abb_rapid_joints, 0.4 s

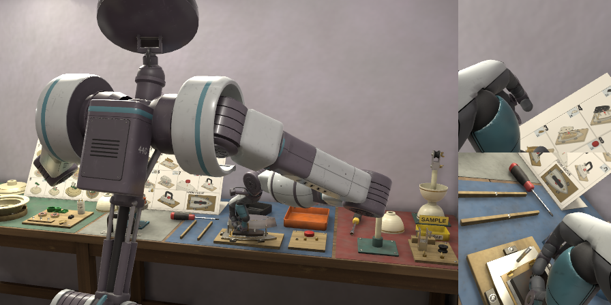R joints 73 45 -77 111 47 -53 26, 630 -51 35, -1 -1 -100, 72 69 -2, 0, tips 24 46 133, 27 70 135, 9 55 90. L joints 68 44 -32 106 26 -76 40, 845 301 342, 36 4 -93, -93 -10 -36, 39, tips 22 -17 145, 22 -99 147, 9 -54 92. Torso joints 505. Base. Camera -988 -625 677, 92 35 -20, 36 -93 0
T_ROB_R: MoveAbsJ [73.0,45.3,-77.2,111.3,47.0,-52.7,25.6], vmax, fine, tool0;
T_ROB_R: g_MoveTo 0.0;
T_ROB_R: Set_thumb [23.9,45.7,133.3];
T_ROB_R: Set_index [27.4,70.0,135.0];
T_ROB_R: Set_middle [8.8,54.6,90.2];
T_ROB_L: MoveAbsJ [68.0,43.6,-32.3,105.8,25.9,-76.3,40.1], vmax, fine, tool0;
T_ROB_L: g_MoveTo 38.8;
T_ROB_L: Set_thumb [21.9,-17.4,145.1];
T_ROB_L: Set_index [21.9,-99.1,146.6];
T_ROB_L: Set_middle [8.8,-54.0,92.5];
Set_torso [505.1];
Set_base [0.0,0.0,0.0];

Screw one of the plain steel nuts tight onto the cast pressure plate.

T_ROB_R: MoveAbsJ [64.9,38.4,-71.3,116.2,20.4,-81.3,69.8], vmax, fine, tool0;
T_ROB_R: Set_thumb [24.6,53.2,130.3];
T_ROB_R: Set_index [28.4,63.9,132.9];
T_ROB_R: Set_middle [8.8,54.6,88.7];
T_ROB_L: MoveAbsJ [68.0,43.6,-32.3,105.7,25.9,-76.3,40.1], vmax, fine, tool0;
T_ROB_L: g_MoveTo 39.3;
T_ROB_L: Set_thumb [22.3,-17.6,145.6];
T_ROB_L: Set_index [21.5,-98.5,146.9];
T_ROB_L: Set_middle [8.8,-54.2,92.4];
Set_base [-0.1,-0.1,0.0];
